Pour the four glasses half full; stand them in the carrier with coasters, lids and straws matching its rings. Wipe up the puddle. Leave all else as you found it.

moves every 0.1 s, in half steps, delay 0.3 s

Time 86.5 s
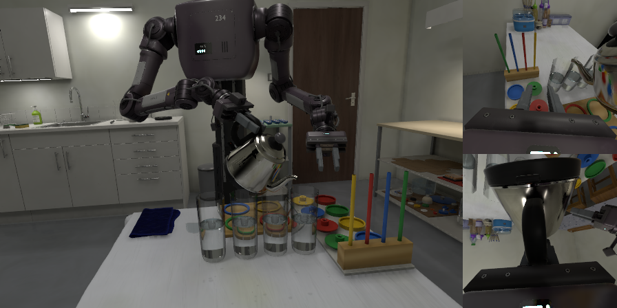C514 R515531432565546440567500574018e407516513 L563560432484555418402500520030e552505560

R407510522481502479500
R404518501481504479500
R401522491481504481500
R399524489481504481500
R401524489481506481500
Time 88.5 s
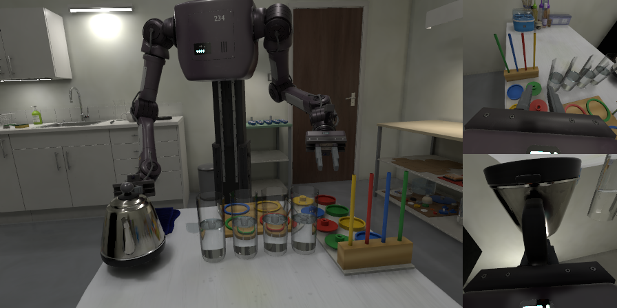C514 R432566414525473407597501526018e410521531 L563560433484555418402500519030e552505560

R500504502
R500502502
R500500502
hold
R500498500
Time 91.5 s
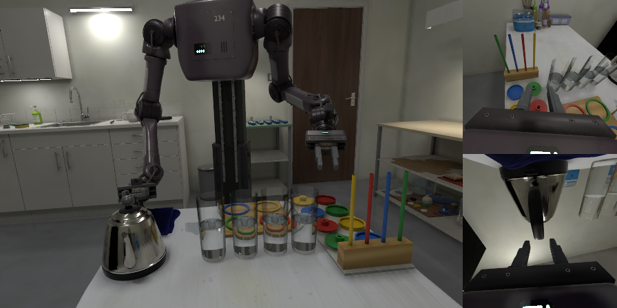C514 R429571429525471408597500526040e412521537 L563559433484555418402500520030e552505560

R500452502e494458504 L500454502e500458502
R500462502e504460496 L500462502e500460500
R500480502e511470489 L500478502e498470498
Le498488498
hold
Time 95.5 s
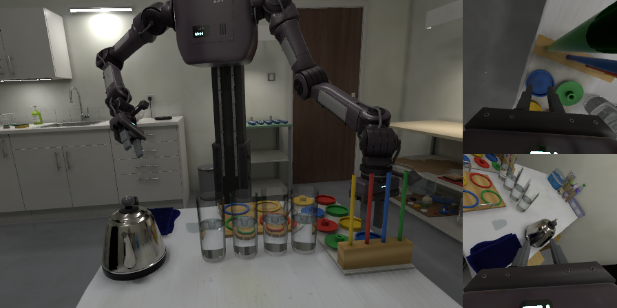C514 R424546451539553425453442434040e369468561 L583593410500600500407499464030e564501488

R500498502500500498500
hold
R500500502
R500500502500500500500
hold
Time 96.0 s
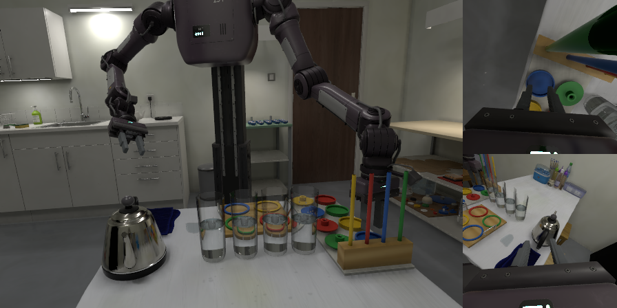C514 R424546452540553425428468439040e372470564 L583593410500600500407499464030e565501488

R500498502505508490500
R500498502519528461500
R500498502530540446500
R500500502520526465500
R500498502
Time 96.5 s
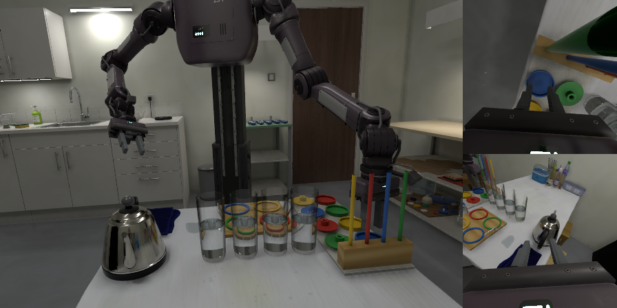C514 R424546451540553425423476442040e372471564 L583593410500600500407499464030e565501488

hold
hold
hold
hold
L498510502
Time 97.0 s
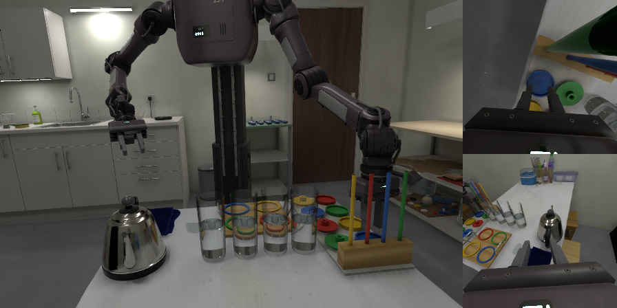C514 R424546451540553425411500454040e374473567 L583593410500600500407499464030e565501488

L496524502
L498532502
L500534502500500500522
L500522502
L500508502
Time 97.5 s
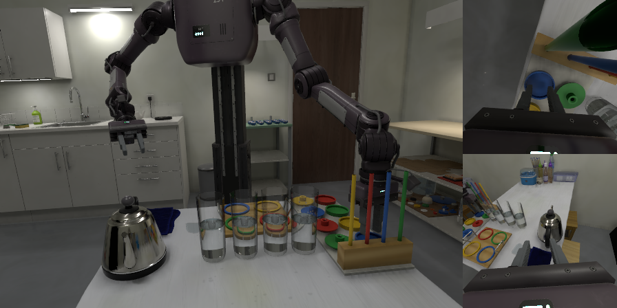C514 R424546452540553425412500453040e374473567 L582597410499600500407499464030e564500487

hold
hold
hold
hold
hold
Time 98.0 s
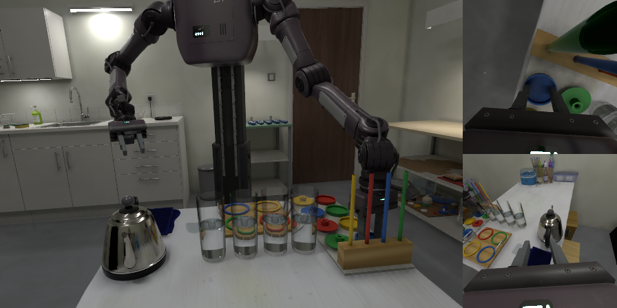C514 R424546451540553425412500453040e374473567 L583601410499600500407499464042e565499483

hold
hold
hold
L498498504
hold
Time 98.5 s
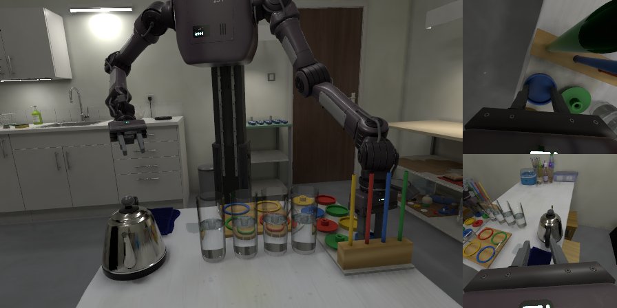C514 R424546451540553425412500453040e374473567 L583601410499600500407499464043e565499483

hold
hold
hold
hold
hold
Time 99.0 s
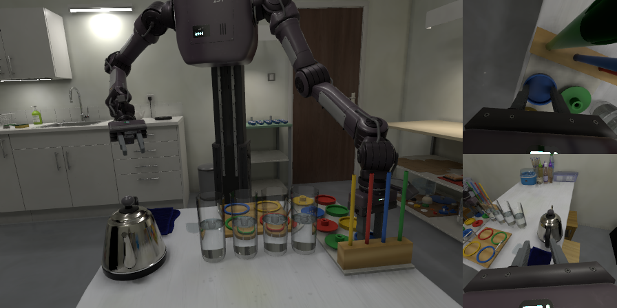C514 R424546451540553425412500453040e374473567 L582601411499600500407499464043e564499484

hold
hold
hold
L494452502
L486408507500498500500
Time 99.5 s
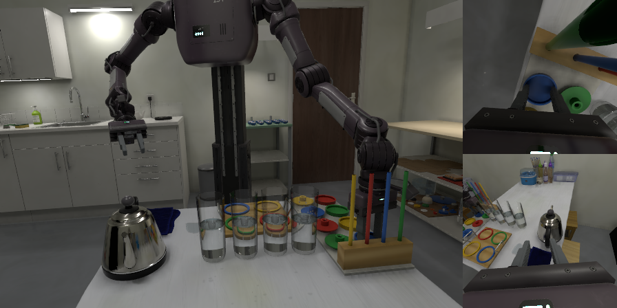C514 R424546451540553425412500453040e374473567 L582601410499600500407499464043e564499484

L470406524500492498500
L445428540500486500500
L425458551500480500500
L414484558502476500500
L408498561502476502500
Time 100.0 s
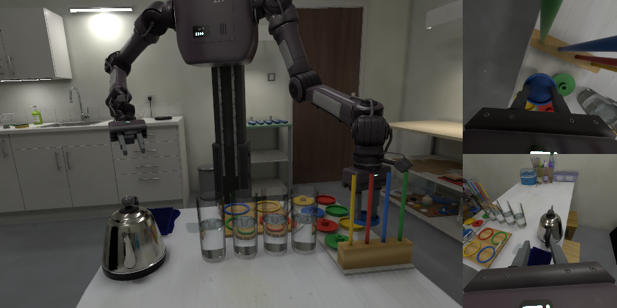C514 R424546452540553425412500453040e374473567 L577585413500600499408500460043e561504494

L408500559500476502500
L408502561500474500500
L410504560500476500500
L410504558500476500500
L410502558500476502500
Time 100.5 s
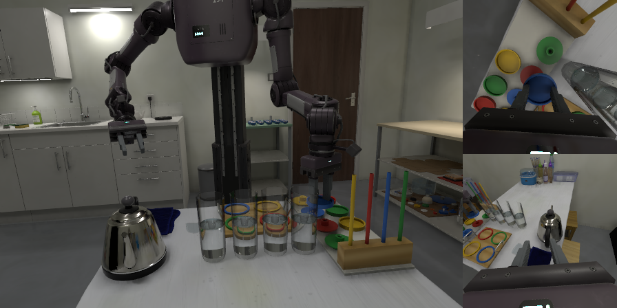C514 R424546451540553425412500453040e374473566 L553581429500600500419500441043e548509513

L410502558500476502500
L412502558500476500500
L412502558500476500500
L412502558500476502500
L412502558500476502500
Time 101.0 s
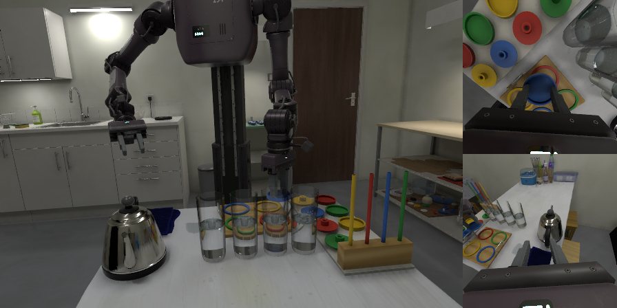C514 R424546452540553425412500453040e374473566 L528582445500600500435500424043e547507530

L414506558500478500500
L427520549500482500500e517502481
L444538536500486502500e503504480
L467550520500492502500
L489550509500496502500
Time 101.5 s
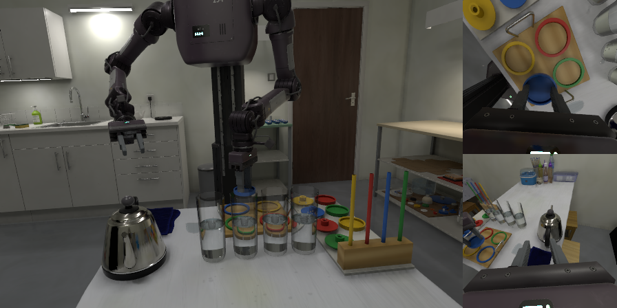C514 R424546452540553425412500453040e374473566 L506583460500600500453500412043e554505533

L498532502
hold
L502502502
hold
hold
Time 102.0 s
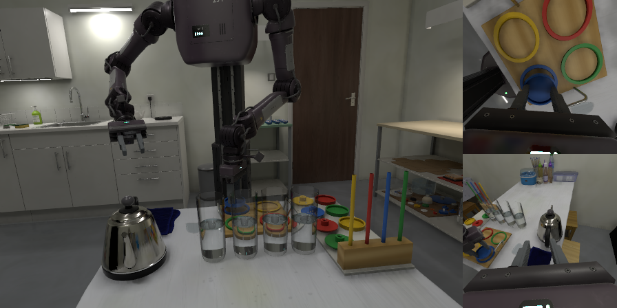C514 R424546451540553425412500453040e374473566 L498595465500600500460500409043e553506529

hold
hold
hold
L504498502
hold
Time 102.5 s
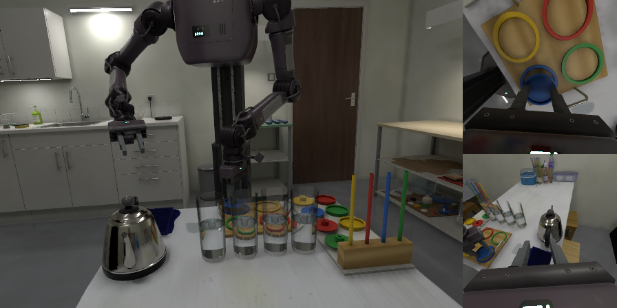C514 R424546452540553425412500453040e374473566 L498595465500600500459500409043e553506529

L504500502
hold
hold
hold
hold
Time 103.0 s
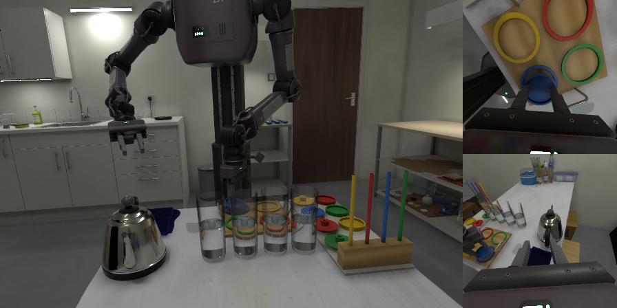C514 R424546452540553425412500453040e374473566 L498595465500600500459500409043e553506529

L504506502
L508514501
L506520502
L502520502
L500514502
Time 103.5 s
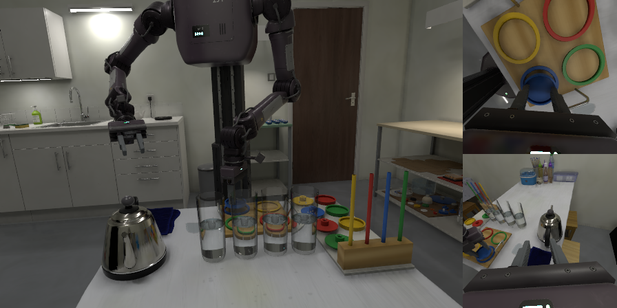C514 R424546452540553425412500453040e374473566 L499596465500600500459500409043e553506529

L500508502
L502504502
hold
hold
hold
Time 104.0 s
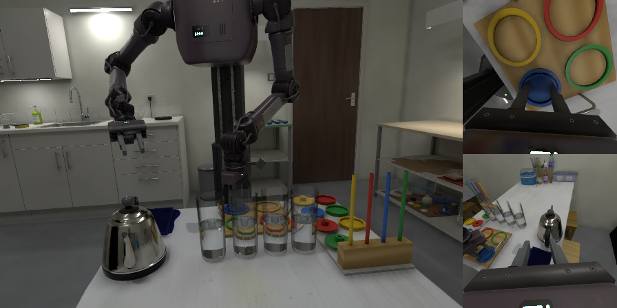C514 R424546452540553425412500453040e374473566 L499600465500600500459500409043e552507528

hold
L502500500500500500490
L502500500500500500490
L502500502500500500490
hold
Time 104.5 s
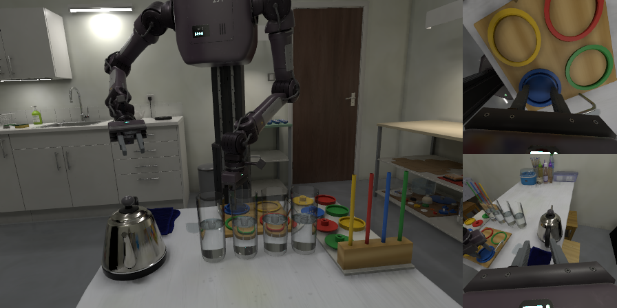C514 R424546452540553425412500453040e374473566 L499600465500600500459500409043e552507528

hold
L500500500500500500495
L500496500
L506460500
L514418497
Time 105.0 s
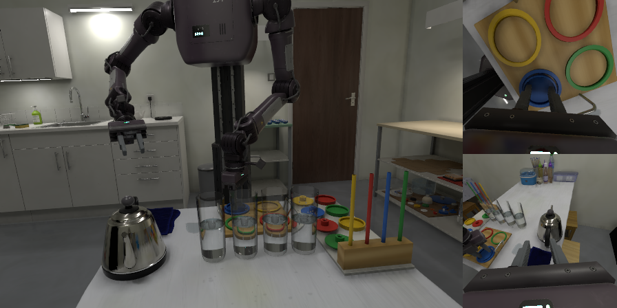C514 R424546452540553425412500453040e374473566 L499600465500600500459500409033e552507528

L539416487
L571438477
L592464468
L602486461
L605498459
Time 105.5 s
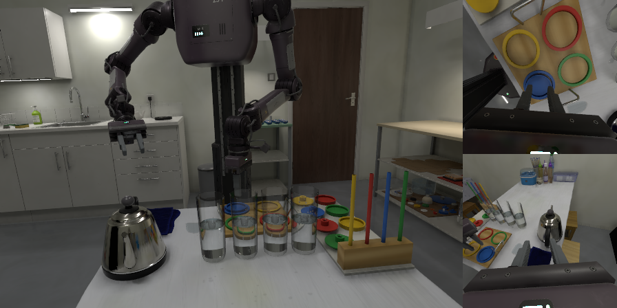C514 R424546452540553425412500453040e374473566 L505586463500600500459500409030e555505532

L606500463
L606500463
L606500463
L606500461
L606498461
